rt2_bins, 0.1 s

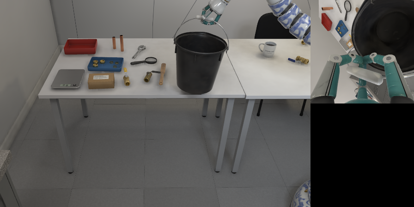R 885 -460 1144, 54 -20 -82, -26 88 -39, 0, tips 0 -6 132, 6 5 133, -7 6 133. Camera 1157 1037 1709, -2 -81 -58, -100 2 1

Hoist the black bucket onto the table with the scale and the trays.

0 124 110 128 131 128 120 255 128 128 128 128 128 128 128 128 128
